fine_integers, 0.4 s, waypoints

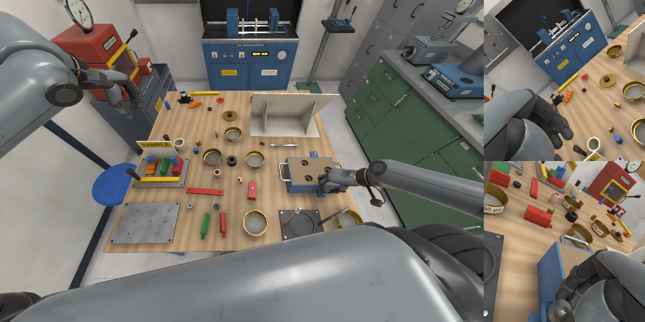R 317 -421 959, 0 1 -100, 70 71 0, 25, tips 17 27 123, 25 67 125, 6 69 125, -13 40 63. L 545 217 1286, 1 0 -100, -97 26 -1, 26, tips 16 -25 124, 25 -68 124, 6 -68 125, -13 -40 67. Base. Head -11 57. Camera 117 -13 1587, 54 -11 -84, -20 -98 0
31726,-42133,95894,-11960,-29002,-71,2493,1661,2668,12315,2536,6733,12476,560,6889,12455,-1320,4029,6264,54516,21655,128600,-19138,24851,-108,2632,1644,-2531,12357,2546,-6823,12447,560,-6804,12492,-1313,-4044,6655,0,0,0,-1972,9898

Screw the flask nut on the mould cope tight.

31790,-42138,95866,-2527,-31344,-155,3119,1661,2268,12215,2536,6933,12376,560,7188,12354,-1322,4032,6242,54667,21596,128588,-19140,24849,-98,2642,1653,-2522,12356,2537,-6830,12445,560,-6810,12489,-1314,-4044,6664,-1,-5,0,-1835,9861
